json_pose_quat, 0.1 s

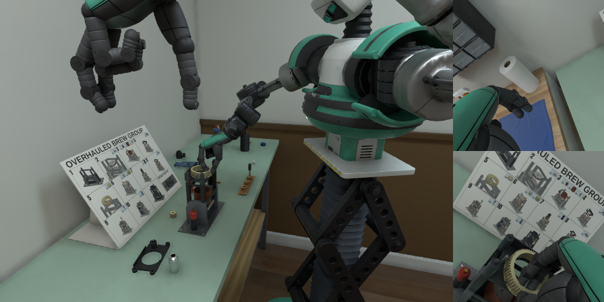R 386 -101 185, 9 3 -100, 92 -38 7, 2, tips 14 38 124, 23 54 125, 6 56 125, -10 43 56, -22 42 51. L 459 416 504, 0 -1 -100, -98 18 0, 80, tips 15 1 124, 24 -94 126, 7 -95 126, -10 -40 66, -22 -39 59. Base. Camera 397 722 551, -8 -94 -35, -100 9 -2
{"right": {"position": [0.386, -0.101, 0.185], "rotation": [0.013, 0.829, 0.557, 0.045], "gripper": 0.002, "thumb": [0.014, 0.038, 0.124], "index": [0.023, 0.054, 0.125], "middle": [0.006, 0.056, 0.125], "ring": [-0.010, 0.043, 0.056], "little": [-0.022, 0.042, 0.051]}, "left": {"position": [0.459, 0.416, 0.504], "rotation": [0.002, 0.642, -0.767, 0.001], "gripper": 0.080, "thumb": [0.015, 0.001, 0.124], "index": [0.024, -0.094, 0.126], "middle": [0.007, -0.095, 0.126], "ring": [-0.010, -0.040, 0.066], "little": [-0.022, -0.039, 0.059]}, "base": [0.000, 0.000, 0.000]}

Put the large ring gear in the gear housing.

{"right": {"gripper": 0.000, "thumb": [0.014, 0.037, 0.124], "index": [0.023, 0.053, 0.125], "middle": [0.006, 0.055, 0.125], "little": [-0.021, 0.041, 0.051]}, "left": {"gripper": 0.081, "index": [0.024, -0.095, 0.126], "ring": [-0.010, -0.041, 0.066], "little": [-0.021, -0.039, 0.059]}}
